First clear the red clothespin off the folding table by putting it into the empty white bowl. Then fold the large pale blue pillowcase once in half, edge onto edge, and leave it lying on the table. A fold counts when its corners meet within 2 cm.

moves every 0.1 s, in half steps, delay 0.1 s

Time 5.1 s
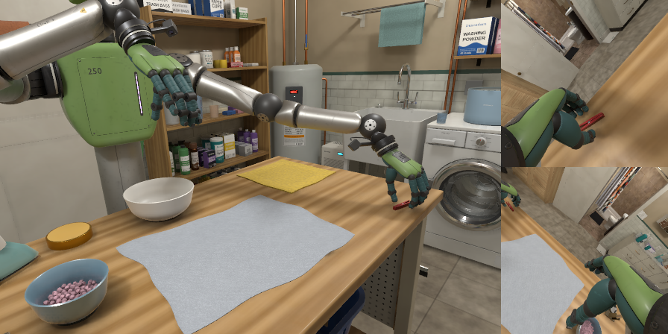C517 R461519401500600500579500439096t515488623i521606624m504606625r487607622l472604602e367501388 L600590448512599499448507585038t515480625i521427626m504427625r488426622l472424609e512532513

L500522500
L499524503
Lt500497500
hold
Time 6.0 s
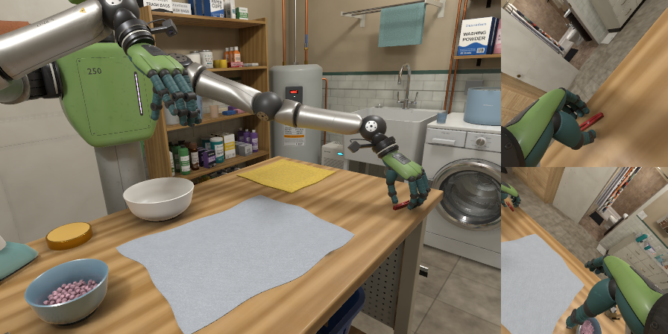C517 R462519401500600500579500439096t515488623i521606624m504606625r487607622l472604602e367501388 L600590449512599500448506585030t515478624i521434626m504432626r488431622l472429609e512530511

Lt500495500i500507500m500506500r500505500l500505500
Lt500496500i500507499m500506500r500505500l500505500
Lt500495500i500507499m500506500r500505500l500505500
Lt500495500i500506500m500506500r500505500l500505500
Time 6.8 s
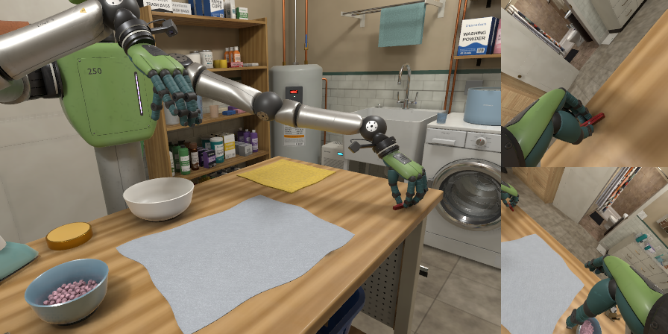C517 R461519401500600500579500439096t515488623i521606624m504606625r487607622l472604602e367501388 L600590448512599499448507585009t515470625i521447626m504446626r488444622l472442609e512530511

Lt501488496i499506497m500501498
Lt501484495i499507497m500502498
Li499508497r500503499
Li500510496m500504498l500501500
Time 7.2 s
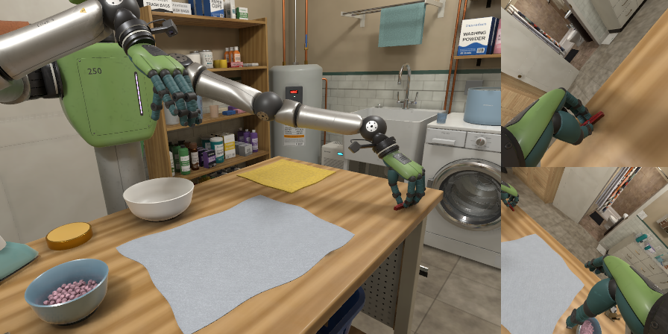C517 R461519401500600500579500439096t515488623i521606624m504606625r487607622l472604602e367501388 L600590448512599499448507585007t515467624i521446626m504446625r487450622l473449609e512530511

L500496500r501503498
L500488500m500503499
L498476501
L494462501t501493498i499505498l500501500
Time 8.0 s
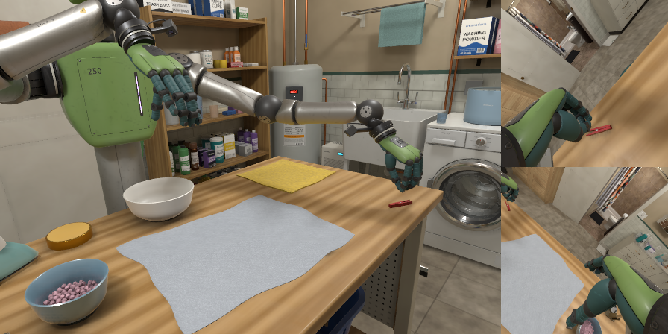C517 R461519401500600500579500439096t515488623i521606624m504606625r487607622l472604602e367501388 L596576449512599499448507585000t515463624i521449625m504448625r487450621l473447609e513535523

Lt500496500r500499500
Lt500495500
Lt501494498i500504499m500502499
Lt501489496i499507497m500503498
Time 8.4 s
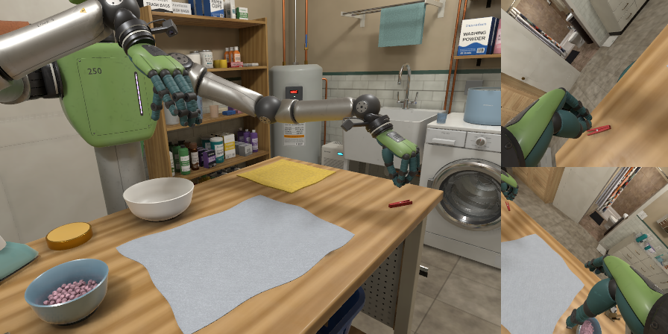C517 R461519401500600500579500439096t515488623i521606624m504606625r487607622l472604602e367501388 L595575449512599499448507585000t515459625i521449626m504450625r487449621l473447609e513535524

L500500500t501495498i499504498m500501499
Lt501497499i499503499
Li500503499
L501508502501502502500t501503500i500497500m500495501r500494501l499495501
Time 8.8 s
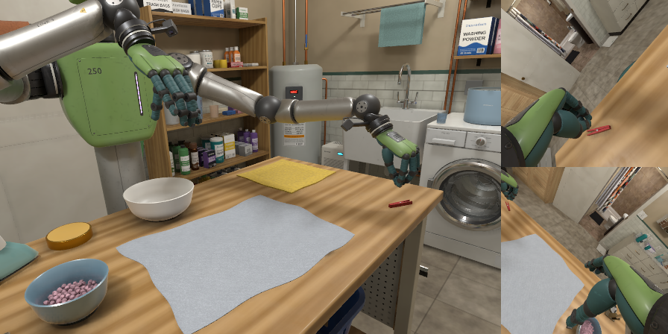C517 R461519401500600500579500439096t515488623i521606624m504606625r487607622l472604602e367501388 L595575449512599499448507585000t514458624i521449626m504450625r487449621l473447609e513535524

L501514502500506504500t501513501i500486501m500489501r500489500l499485501
L501516502500506504500t500520501i500482501m500479501r500479500l499481500
L501516502500506504500t500517500i500483500m500484500r500484500l501488499
L502516504500506504500i500490499m500489500r500490500l501492499
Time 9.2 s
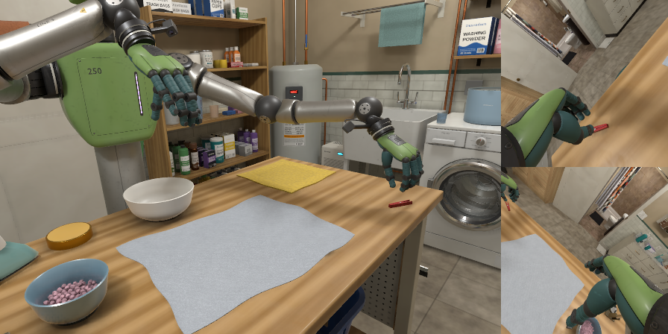C517 R461519401500600500579500439096t515488623i521606624m504606625r487607622l472604602e367501388 L595579449509600499451505587030t515476625i521432626m504431626r487430622l472429610e513534522

L502516504500506504500r500496500l501495499
L500516504500506504500
L499518503498506505500
L501518502498506505500
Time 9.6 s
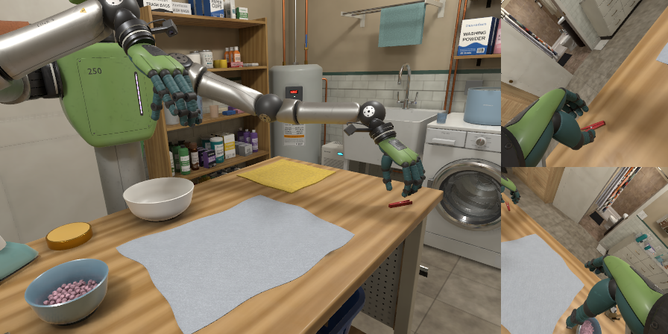C517 R461519401500600500579500439096t515488623i521606624m504606625r487607622l472604602e367501388 L595582450505600498455504589037t515480624i521427626m504427626r487426622l473424609e513532518

L502516504500508504500
L502516504500508504500
L501518502500506504500
L500520500
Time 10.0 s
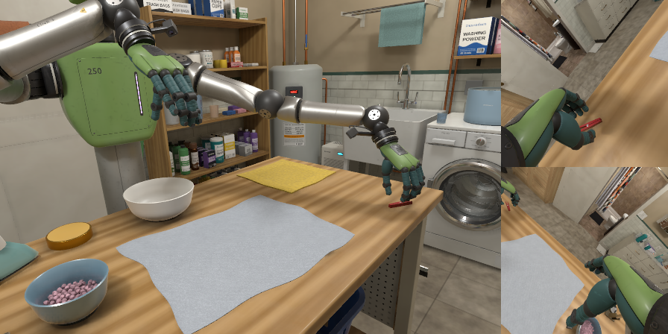C517 R462519401500600500579500439096t515488623i521606624m504606625r487607622l472604602e367501388 L595586450501600498460503592038t515480624i521427626m504427626r487426622l473424609e514527512

L498522501
L498522501
L496520502
L497510499501500502500
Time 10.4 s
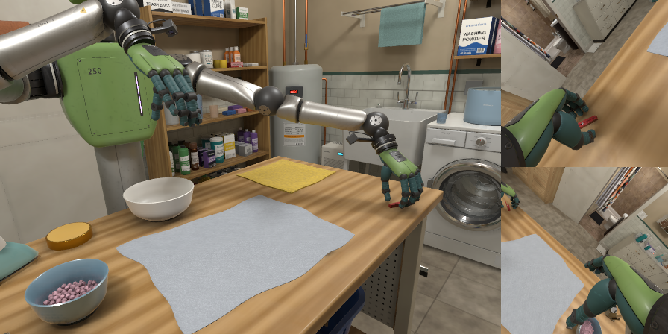C517 R461519401500600500579500439096t515488623i521606624m504606625r487607622l472604602e367501388 L594590450501600498460503592038t515480624i521427626m504427626r487426622l473424609e513526510

hold
L499502498
hold
hold
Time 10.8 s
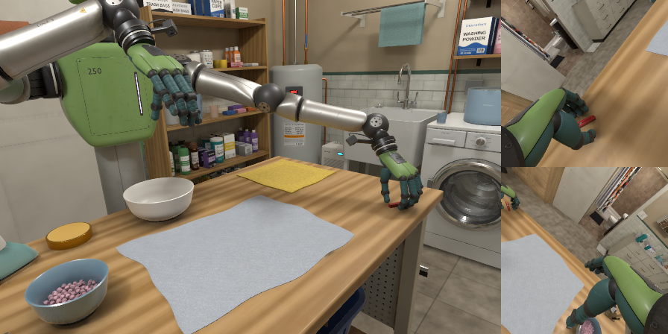C517 R461519401500600500579500439096t515488623i521606624m504606625r487607622l472604602e367501388 L594591450500600498460502592037t515479624i521427626m504427626r487426622l473424609e513523508

Lt500498501i500503500m500504500r500503500l500504500
Lt500495500i500506500m500506500r500505500l500506500
Lm500506500r500505500l500506500
Lt500494500i500506500m500506500r500506500l500505500
Li500506500m500506500r500506500l500505500
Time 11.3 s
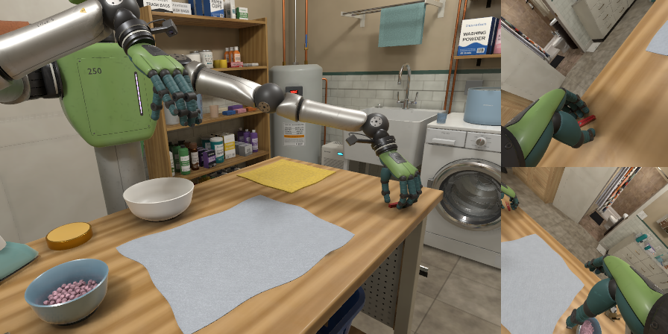C517 R461519401500600500579500439096t515488623i521606624m504606625r487607622l472604602e367501388 L594591450500600498460502592028t516476625i521432626m504433626r487431622l472431609e513523508

Lt499495500i500506500m500506500r500506500l500505500
Lt499493500i500506500m500506500r500506500l500505500
Li500506500m500506500r500506500l500504500
Lt500493499i500506499m500506499r500506500l500504500
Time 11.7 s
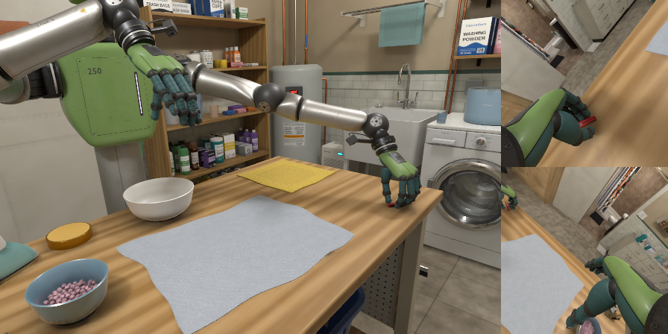C517 R461519401500600500579500439096t515488623i521606624m504606625r487607622l472604602e367501388 L594591451500600498460502592016t515472625i521440626m504441626r487439622l472437609e513523508

Lt500492499i500506499m500506499r500506500l500504500
Li500505500m500506500r500506500l500504500
Lt500498499i500501500m500501500r500506500l500505500
Lt501493498i500502499m501501499l500507500
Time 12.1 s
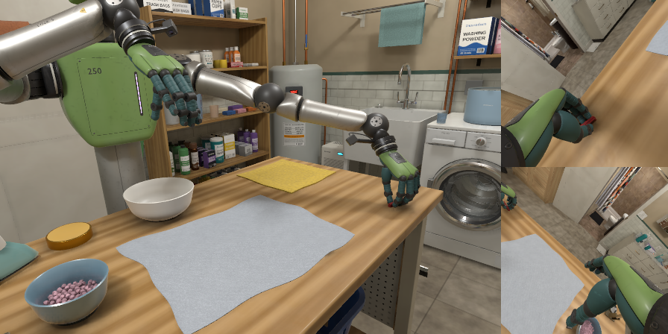C517 R461519401500600500579500439096t515488623i521606624m504606625r487607622l472604602e367501388 L594591450500600498460502592007t515468625i521446626m503447626r487447622l472442609e513523508

Lt501487496i499504498m501502498
Lt501483495i499506497m500503498r501503499
Lt501485495m500504498
L502500499t501485495i500508497m500505498l501501500
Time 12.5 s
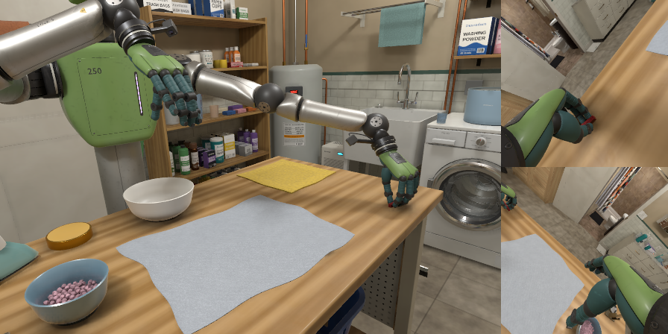C517 R461519401500600500579500439096t515488623i521606624m504606625r487607622l472604602e367501388 L594591450500600498460502592005t515466624i521445625m504446625r488450622l472448609e513523508

L502492499i500509497e501518515
L499484498
L496472502t500486496
L488456500
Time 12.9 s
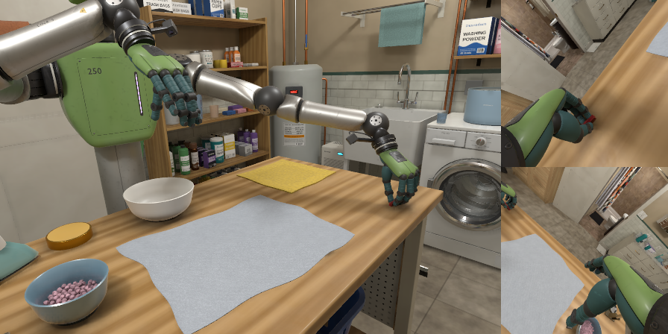C517 R462519401500600500579500439096t515488623i521606624m504606625r487607622l472604602e367501388 L594588450500600498460502592005t516466624i521445625m504447625r488450622l473449609e513528512

L478444501
L470440498
L477460499
hold
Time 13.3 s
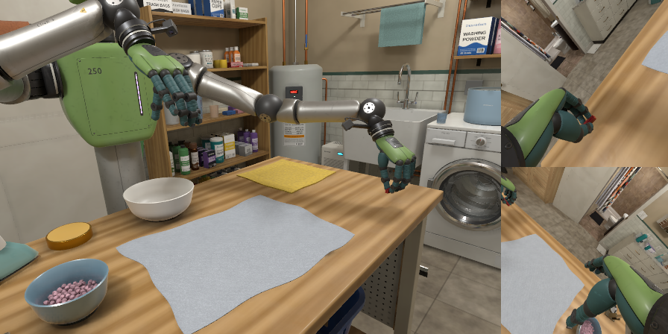C517 R461519401500600500579500439096t515488623i521606624m504606625r487607622l472604602e367501388 L589577450501600499460502592005t516466625i521445625m504447625r488450622l473449609e514534523

hold
hold
L477488499
L449476498
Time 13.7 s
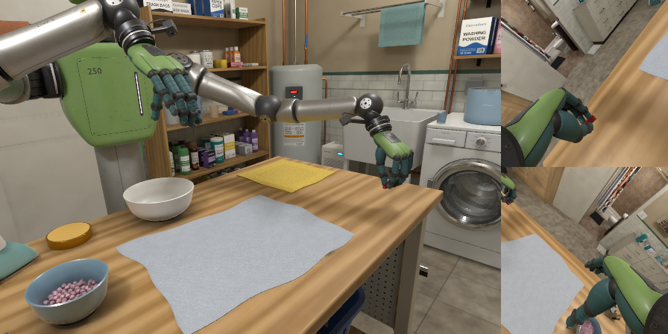C517 R461519401500600500579500439096t515488623i521606624m504606625r487607622l472604602e367501389 L588576450500600498460502592005t516466625i521445625m504447625r488450622l473449609e513535525

L423468501500498500500
L407462501500496500500
L398464501500496500500t499486495
L395468500499496503500
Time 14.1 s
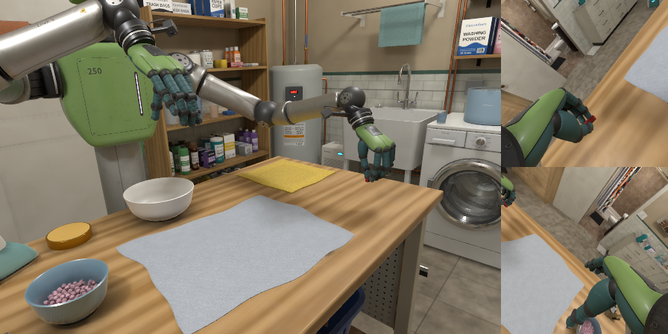C517 R462519401500600500579500439096t515488623i521606624m504606625r487607622l472604602e367501388 L571569451501600499458502591005t516466625i521445625m504447625r488450622l473449609e511542540

L395478500499496503500
L394486498501496502500
L395492500501496502500
L395498500
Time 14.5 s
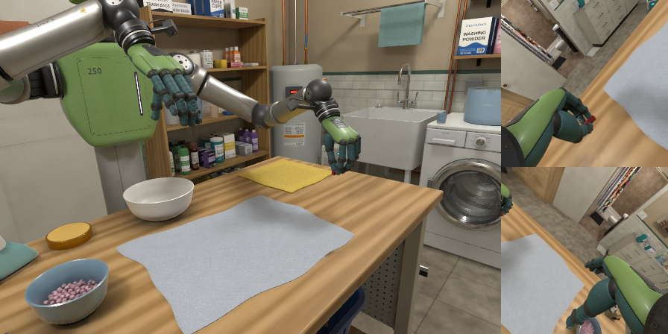C517 R461519401500600500579500439096t515488623i521606624m504606625r487607622l472604602e367501388 L548565451501600499455502589005t516466624i521445625m504447625r488450622l473449609e508545549

L394500498501498502500
L393500499501496502500
L394500501501496502500
L395500500501496502500
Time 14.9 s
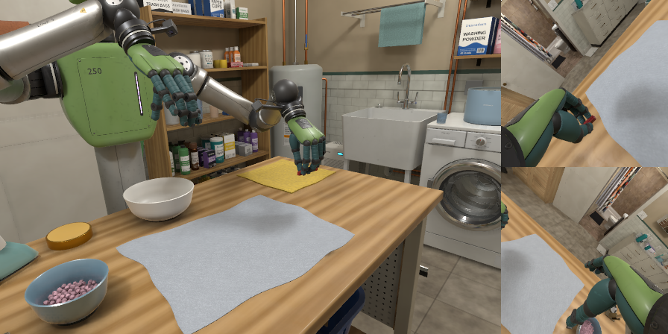C517 R461519401500600500579500439096t515488623i521606624m504606625r487607622l472604602e367501388 L525564451501600499453502588005t516466624i521445625m504447625r488450622l473449609e505549552

L394500498
L395502500501496502500
L395502500
L397500499501496502500
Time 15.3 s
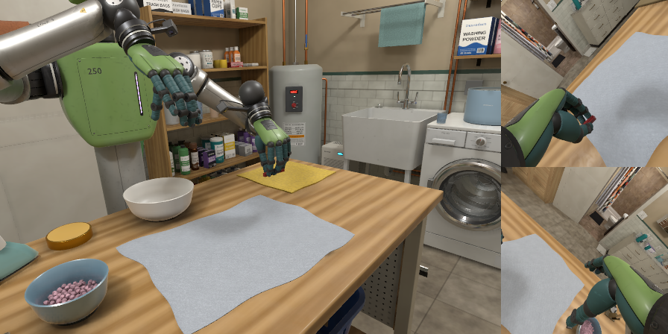C517 R461519401500600500579500439096t515488623i521606624m504606625r487607622l472604602e367501388 L503565451501600499450501586005t516466624i521445625m504447625r488450622l473449609e502555549

L397500499
L397500499500498500500
L397500499502496499500
L397500499503496501500
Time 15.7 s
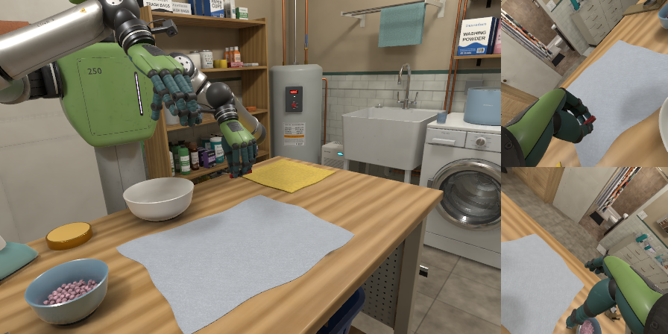C517 R462519401500600500579500439096t515488623i521606624m504606625r487607622l472604602e367501388 L480565451501600499448502585005t516466624i521445625m504447625r488450622l473449609e496562538

L400500500
L398500501501498502500
L409498500e498490430
L417498498500498500500e559424420
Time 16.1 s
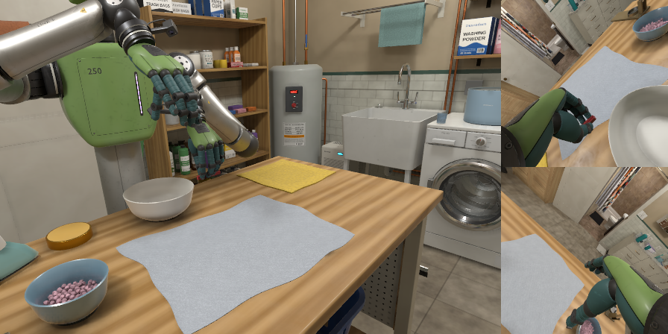C517 R461519401500600500579500439096t515488623i521606624m504606625r487607622l472604602e367501388 L458565451500600499446501584005t516466624i521445625m504447625r488450622l473449609e491565524

L425502500501496502500t498486496r500501499e582378405
L419506501e561364382
L417516502503496501500e522380378
L428538503503496501500e487438405
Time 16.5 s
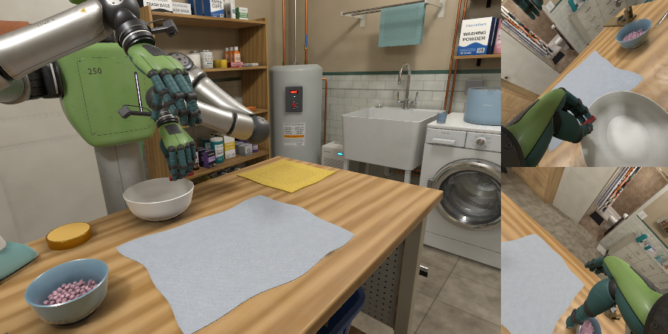C517 R461519401500600500579500439096t515488623i521606624m504606625r487607622l472604602e367501388 L441565451501600499444502583005t515466625i521445625m504447626r488450622l473449609e502540500

L442556502503496501500e471488443
L462564502m501506497r500501500e481496469
L481566499e495498491
L496560500e500508509
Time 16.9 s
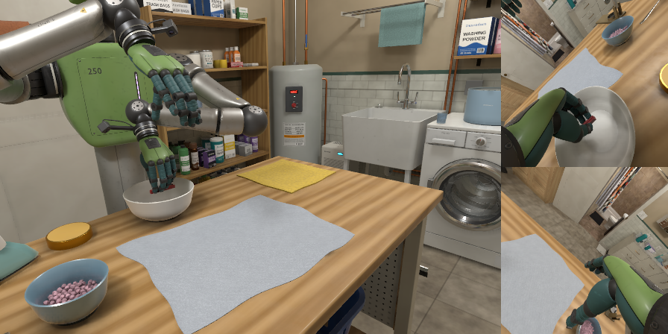C517 R461519401500600500579500439096t515488623i521606624m504606625r487607622l472604602e367501388 L430577452501600500442501582005t515466625i521446625m504447626r487450622l473449609e498538492

L498552501e501516515
L500546500e500516513
L502536499
L501520502
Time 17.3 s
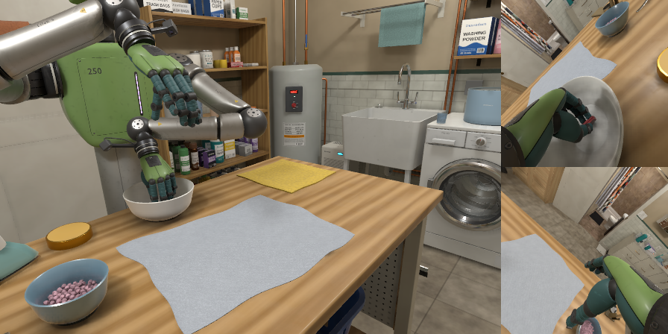C517 R461519401500600500579500439096t515488623i521606624m504606625r487607622l472604602e367501388 L430588451500600500442500582005t515466625i521446625m504447626r487449622l473449609e498541494

L501506502
hold
hold
R497510499t500503501i500497501m500497500r500497500l500498501 Lt500490497i499506498m500504498
R495520498t500508501i500492501m500491500r500491500l500494503 L500502500t500497499i500502499m500501499r500501500
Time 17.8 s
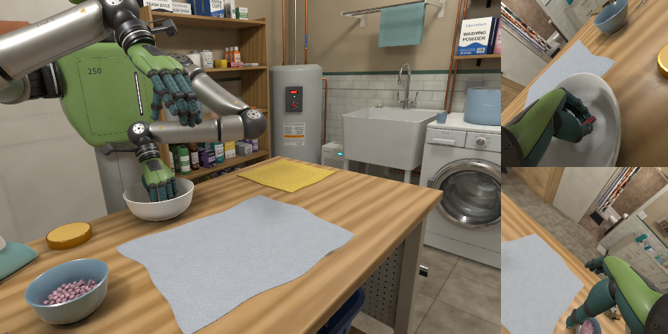C517 R461519401500600500579500439096t515488623i521606624m504606625r487607622l472604602e366502388 L430589451500600500442500582005t515467625i521446625m504447625r487450622l473449609e498542494

R494526497500502500500t500512501i500489501m500488500r500488500l500492504 Lt500501500i500499500m500499500r500499500l500499500
R492528498t500512500i500488500m500488500r500488500 L500500500t500501500i500498500m500499500r500498500l500498500
R492530498t500504501i500499500m500499500r500495500l501495502 L501498502t500502500i500498500m500498500r500497500l500497500
R491530496t500516501i500492501m500496500r500496500l501495502 L501492502t500502500i500498500m500497500r500497500l500497500
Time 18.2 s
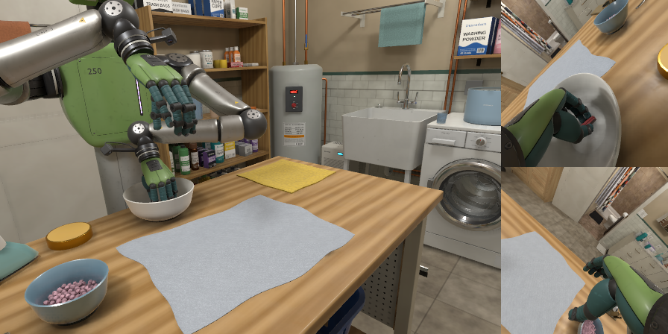C517 R460525401500600500579500438076t515502624i521592626m504593625r488592622l472596606e364505388 L430589451500600500442500582009t515469625i521444625m504445626r487448622l473448609e498542494

R491534496500502500500t500501500i500501500m500501500 L500478500t500505500i500493500m500492500r500492500l499492500
R491536496t500512499i500494500m500496500l500498501 L499460498t500509500i500488500m500488500r500484500l499487500
R491538496t501522497i500489499m500493499 L499440498t500513499i500484500m500487499r500481500l500479500e501476481
R489542497500502500500t500496499i500501499m500498500 L500426500t500515499i500483500m500486500r500481500l500483501e506452469
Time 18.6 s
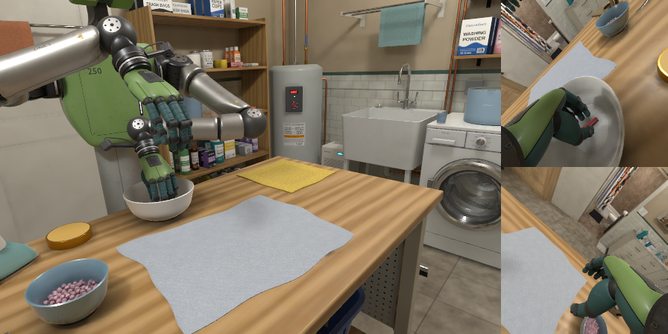C517 R458532400500600500578500438062t515512625i521588626m504591625r488590622l473592608e361510388 L430583451500600500442500582026t515476625i521434625m504435625r487435622l472436609e498539492

R488540495i500504500m500500501r500499500l500499500 L509418500t500516499i500483500m500484500r500487500l500480500e517416464
R488542495i500506500m500502500r500499500l500499500 L522416499t500514500i500485500m500483500r500484500l500483499e530386475
R488542495499502498500t500494500r500501500l500501500 L553436501500496500500t500508500m500488500e551372513
R488544495r500501500l500501500 L583462502500492500500l501496499e565394560
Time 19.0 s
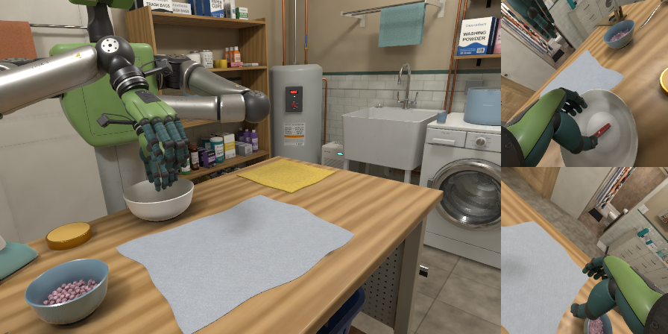C517 R455541399500600500578500437069t515506624i521589626m504589625r488589622l473591608e357515388 L433566451500600499442501582066t515494624i521413625m504415625r487414622l472410609e505517489

R489542497500502500500 L601482502500492500500e568434600
R490542499 L606496502500494500500m500499500e561468615
R488542495500502500500 L608502502500492500500e550480621
R488540495 L606504502500492500500e536494620
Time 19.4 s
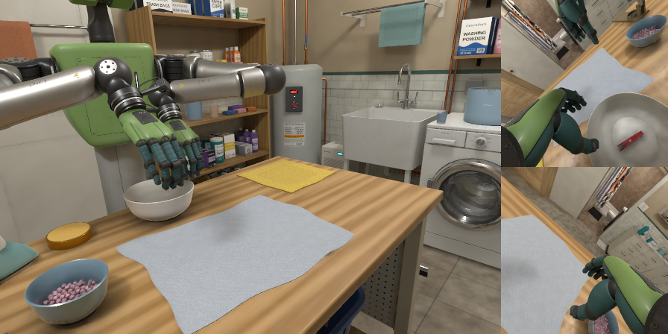C517 R453551398500600500577500436070t515505624i521589626m504590625r488590622l473592608e353520388 L455563452500600500438500578070t515496624i521411625m504411625r487410622l472408608e518507512

R488540495500502500500 L606506502500494500500
R488542495500502500500 L607508503499494498500
R489538497 L606510502499492498500
R489536497500502500500 L603514501499492498500
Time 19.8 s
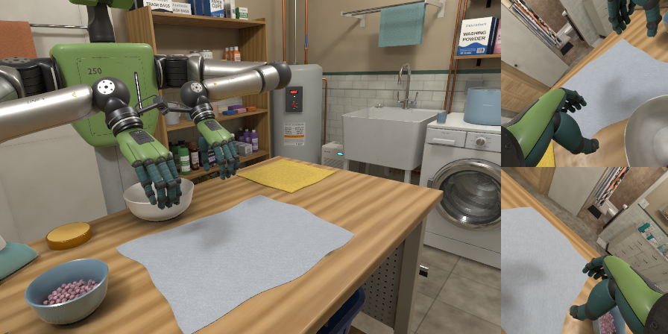C517 R450560397500600500576499435070t515505624i521589626m504590625r488590622l473592608e349524389 L478564452500600500434500575070t515496624i521411625m504411625r487410622l472408608e522506535

R491534496 L601518502497492499500
R492532498e488508502 L598520504498492501500
R491530496 L595520503500494500500
R494528497500502500500 L590520501499494498500
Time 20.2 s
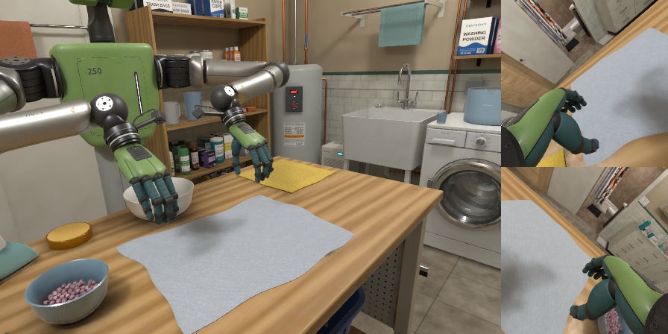C517 R448567396500600499575499434070t515505624i521589626m504590625r488590622l473592608e346527389 L499568453500600499430500571070t515496624i521411625m504411625r487410622l472408608e521506548

R495524498 L583518502499494498500e496494527
R495520498 L576516502499494498500
R495512498 L547508502
L514504501
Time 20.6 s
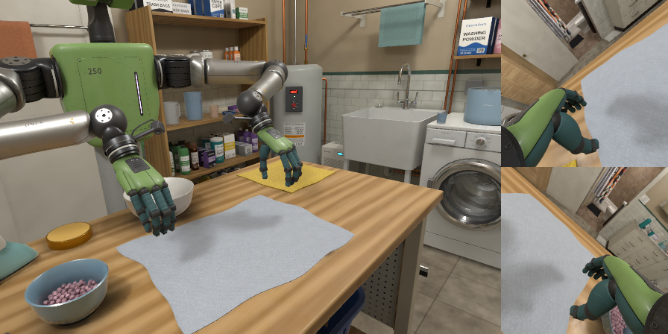C517 R447572396500600499575499434070t515505624i521589626m504590625r488590622l473592608e345529390 L516572453501600499427501568070t515496624i521411625m504411625r487410622l472408608e520506552

R500500500
hold
L500500500
hold
R503510494 L503510494
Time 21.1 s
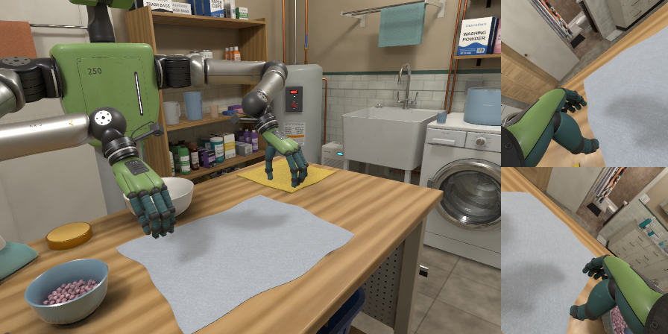C517 R447572395500600499575499434070t515505624i521589626m504590625r488590622l473592608e345529390 L517572453501600499427501568070t515496624i521411625m504411625r487410622l472408608e520506552

R511526483 L512526484
R519546472 L522542474
R525556466 L527554467
R521562468 L527562470
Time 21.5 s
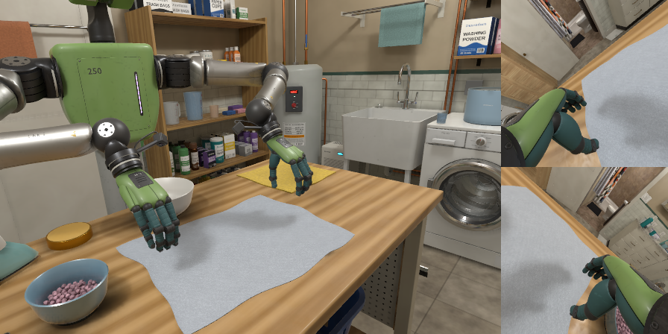C517 R451580390500600500575500434070t515505624i521589626m504590625r488590622l473592608e347532391 L521580448501600499427501568070t515496624i521411625m504411625r487410622l472408608e521509547

R514562476e509520509 L516560480
R506550490e504516507 L507548492
R502536499e501514506 L503536496
R500520500 L500520500
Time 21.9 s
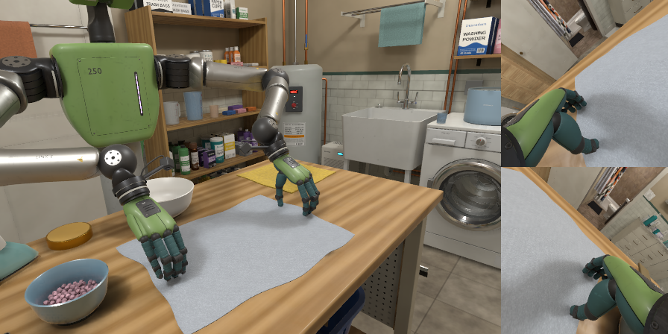C517 R452591387500600500575499434070t515505624i521589626m504590625r488590622l473592608e349536393 L523591445501600499427501568070t515496624i521411625m504411625r487410622l472408608e521513542

L501508502
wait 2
R500508500t500503500i500498500m500497501r500497500l500498501 Lt500495500i500503500m500503500r500502500l500503501
Rt500505500i500496500m500495501r500495500l500495501 L500508500t500493500i500505500m500505500r500504500l500505501
Ri500496500m500495500r500495500 L500506500i500505500r500504500l500505501
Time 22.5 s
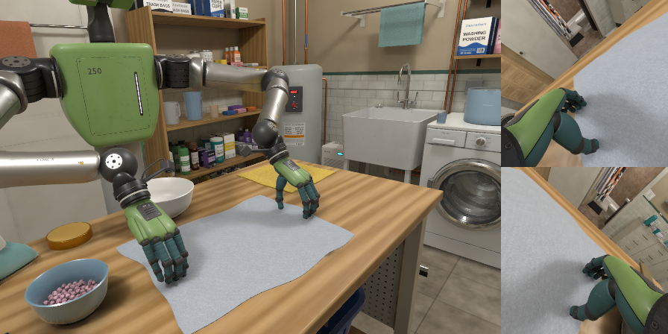C517 R453591387501600500575499434070t515504624i521588626m504589625r488589622l473590609e349536393 L524591445501600499427502568069t515496624i521412625m504412625r487411622l473410609e521514542

R498506501t500506500i500496500m500495500r500495500l500496500 Lt501493500i500505500m500505500r500505500l500504500
Ri500496500m500495500r500495500l500496500 Lt501493500i500505500m500505500r500505500l500504500
Rt501506500i500495500m500495500r500495500l500496500 Li500505500m500505500r500505500
Rt501506500i500495500m500495500r500495500l500496500 Lt501494501i500505500m500505501r500505500l500503500
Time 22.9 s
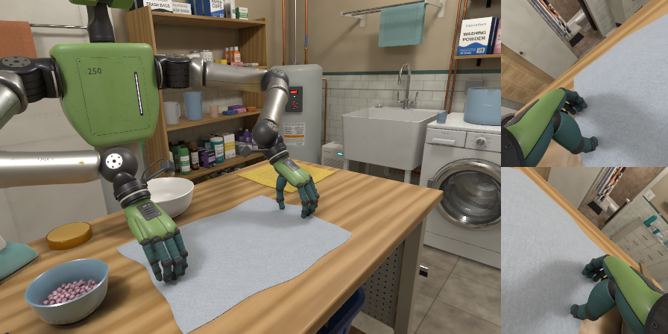C517 R453591387501600499575499434061t514507624i521583626m504584625r488582622l473583609e349536393 L524591445501600499427501568058t515491624i521418625m504417625r487418622l473417610e521514542

Ri500495500m500495500r500495500l500496500 Lt500494501i500505500m500505501r500505500l500503500
Rt500506500i500495500m500495500r500495500l500496500 L499506503i500505500m500505500r500505500l500503500
Rt500506500i500495500m500495500r500495500l500496500 L499506503i500505500m500505500r500505500l500503500
Rt500506500i500495500m500495500r500495500l500496500 Lt501495500i500505500m500505500r500506500l500503500
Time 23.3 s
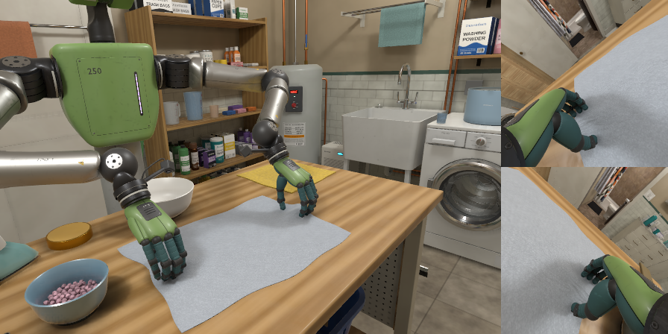C517 R453591387501600499575499434052t515510624i521576626m504578625r488575622l473578609e349536393 L523591445501600499427501568050t514489625i521424625m504423625r487424622l473421610e521514542

Rt500506500i500494500m500495500r500495500l500496500 Lt501495500i500505500m500505500r500506500l500503500
Rt500506500i500494500m500495500r500495500l500496500 Li500505500m500505500r500506500l500503500
Rt500506500i500494500m500495500r500495500l500496500 Lt501494500i500505500m500505500r500506500l500503500
Rt501506500i500494500m500495500r500495500l500496500 Li500505500m500505500r500506500l500503500
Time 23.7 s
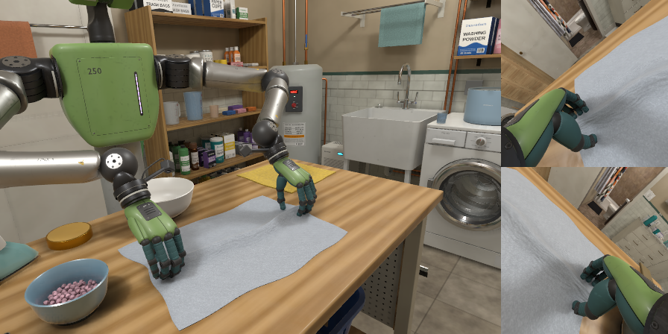C517 R453591387501600500575499434042t514514624i521570626m504572625r488569622l473573609e349536393 L523591445501600499427501568043t515487625i521431625m504429625r487431622l473425610e521514542

Rt501506500i500494500m500495500r500495500l500495500 Lt500493500i500505500m500505500r500506500l500504500
Rt501506500i500493499m500495500r500495500l500495500 Lt500493500i500505500m500505500r500506500l500504500
Rt500506500i500493499m500495500r500495500l500495500 Lt500493500i500505500m500505500r500506500l500504500
Rt500506500i500494500m500495500r500495500l500495500 Lt501492500i500505500m500505500r500506500l500505500
